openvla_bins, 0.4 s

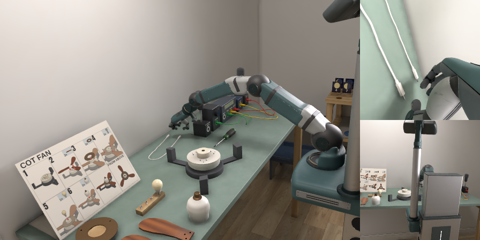R 3 54 1776, 17 69 70, -98 2 21, 15, tips 17 26 106, 17 69 108, 6 43 74. Base. Camera 746, -10 -93 -37

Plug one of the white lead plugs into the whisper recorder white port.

116 151 131 127 123 127 42 128 128 128 128 128 128 128 128 128 128 128 128
